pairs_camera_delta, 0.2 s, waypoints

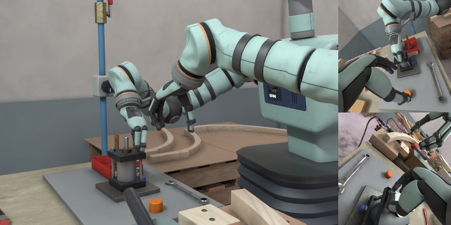R -72 99 913, 1 99 15, 30 14 -94, 3, tips 15 26 90, 15 48 91, 6 36 60. L 12 27 788, 13 92 37, 86 8 -51, 60, tips 12 -3 104, 20 -76 105, 5 -75 105. Base. Camera 346, 0 -99 -15

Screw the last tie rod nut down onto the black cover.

R: position x=+0 y=+0 z=+1 rotation rx=+0.1 ry=+18.7 rz=+3.3 grip=-3 thumb thumb_x=+1 thumb_y=+8 thumb_z=-3 index index_x=+2 index_y=-9 index_z=-5 middle middle_x=+0 middle_y=+0 middle_z=-3 | L: position x=+0 y=+0 z=+0 thumb thumb_x=+0 thumb_y=+0 thumb_z=+0 index index_x=+0 index_y=+0 index_z=+0 middle middle_x=+0 middle_y=+0 middle_z=+0 | base forward=+0 left=+0 turn_left=+0.0
